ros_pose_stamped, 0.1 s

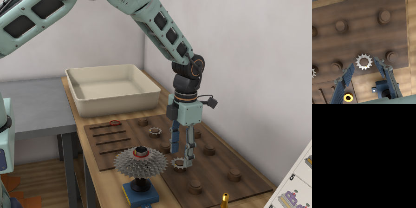R 554 -65 64, 0 0 -100, 5 -100 0, 70. Base. Camera 171 -753 574, 36 84 -41, 93 -38 3
pose: {position: {x: 0.5541, y: -0.0650, z: 0.0641}, orientation: {x: -1.000, y: -0.026, z: -0.001, w: 0.001}}
gripper: {position: 0.0700}
base: {forward: 0.0000, left: 0.0000, turn_left: 0.000}

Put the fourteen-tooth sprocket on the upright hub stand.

pose: {position: {x: 0.5541, y: -0.0649, z: 0.0591}, orientation: {x: -1.000, y: -0.026, z: -0.001, w: 0.001}}
base: {forward: 0.0000, left: -0.0002, turn_left: 0.000}
